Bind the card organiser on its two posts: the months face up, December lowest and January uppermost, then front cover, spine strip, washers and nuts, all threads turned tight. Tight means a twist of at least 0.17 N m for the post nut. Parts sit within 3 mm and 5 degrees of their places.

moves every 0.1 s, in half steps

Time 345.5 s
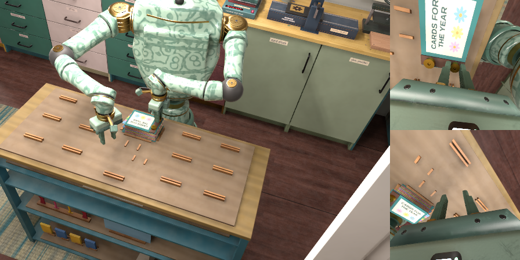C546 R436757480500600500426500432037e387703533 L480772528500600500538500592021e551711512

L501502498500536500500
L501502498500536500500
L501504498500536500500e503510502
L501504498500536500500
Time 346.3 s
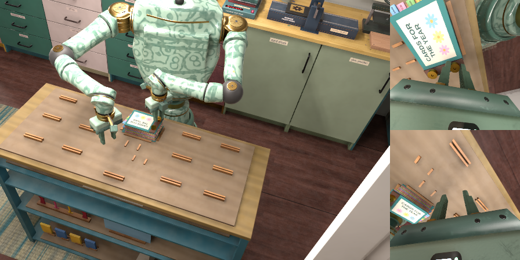C546 R436757480500600500426500432037e387703533 L480772528500600500580500560021e552714513

L501504498500536500500
L501504498500536500500
L501504498500534500500
L501504498500536500500e502510504
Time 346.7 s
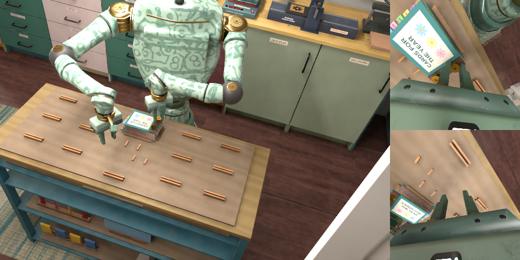C546 R436757480500600500426500432037e387703533 L480772528500600500593500537021e552716513

L501504498500536500500
L501504498500536500500
L501504498500534500500
L501504498500548500500
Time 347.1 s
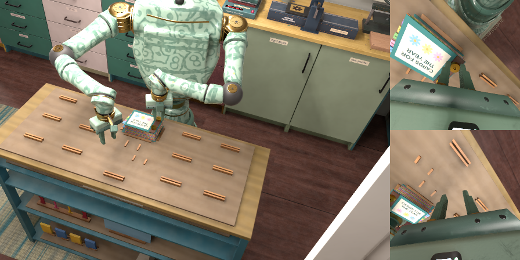C546 R436757480500600500426500432037e387703533 L481772528500600500599500515021e552718514

L503504499500578500500
L503504499500584500500e502518508
L501504498500564500500
L500504500500544500500
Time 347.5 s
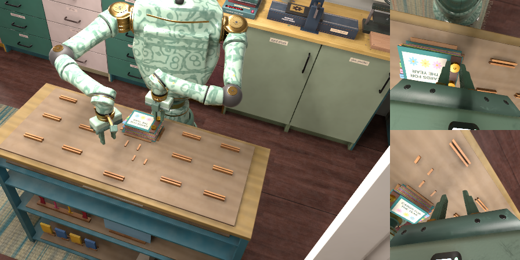C546 R436757480500600500426500432037e387703533 L481772528500600500592500461021e553721515

L500502500500492500500
hold
hold
hold
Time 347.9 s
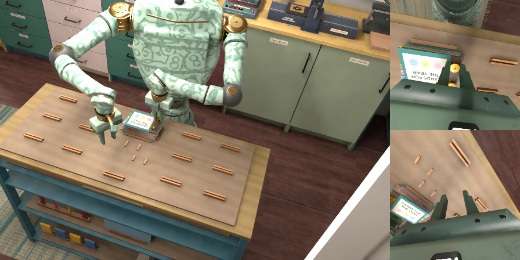C546 R436757480500600500426500432037e387703533 L481772528500600500593500463021e553721515

hold
L502502501500504500500
L502502501500514500500
L500502500500524500500
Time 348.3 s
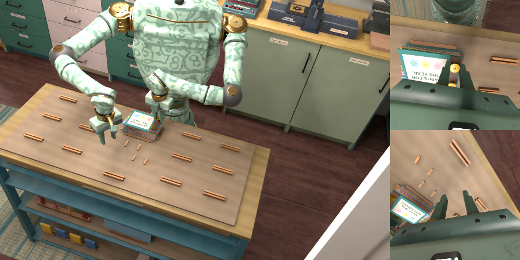C546 R436757480500600500426500432037e387703533 L481772528500600500591500459021e553721515

L502502501500532500500
L502502501500530500500
L502502501500522500500
L502502501500512500500
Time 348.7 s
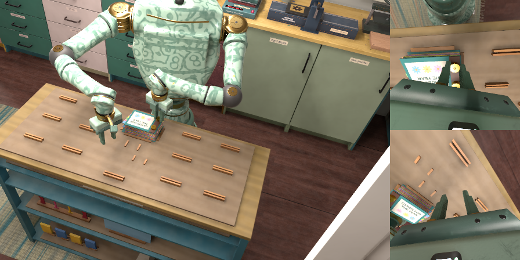C546 R436757480500600500426500432037e387703533 L481772528500600500582500443021e553722516

L502502501500506500500
hold
hold
R500502500500500500540 L500502500500502500516
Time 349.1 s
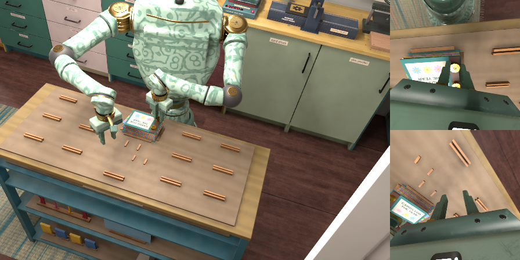C546 R436757480500600500426500432037e387703533 L481772528500600500581500442021e553722516

R500502500500500500540
R502502501500500500540
R501500503500500500510
hold
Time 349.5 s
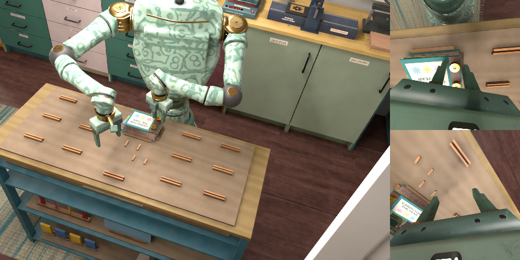C546 R436757480500600500426500432080e387703533 L481772528500600500581500441037e553722516

R500502500
L502500501
L502498501
L503486499
L506472499e504478490
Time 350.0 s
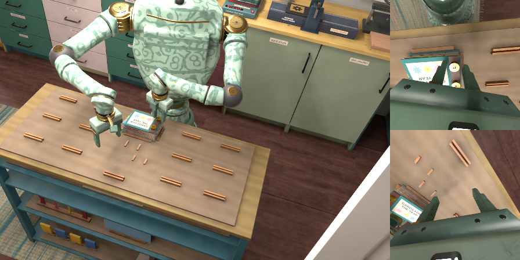C546 R436757480500600500426500432080e387703533 L481770528500600500581500441037e553721515

L522466490e521474489
L550468480e550472489
L579474467e581474494
L605480457e607480506
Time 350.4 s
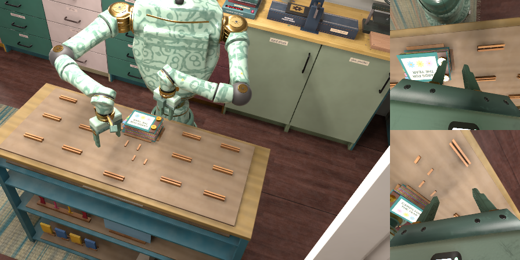C546 R436757480500600500426500432080e387703533 L491763523500600500581500441037e564716514

L620486452501500498540e622482520
L626486449501500498540e624482532
L622486449500500500522
L610488456
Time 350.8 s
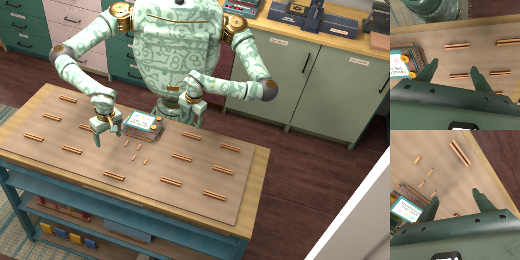C546 R436757480500600500426500432080e387703533 L518759512499600500581501441080e590713521

L588492465
L557496477
L532498487
hold
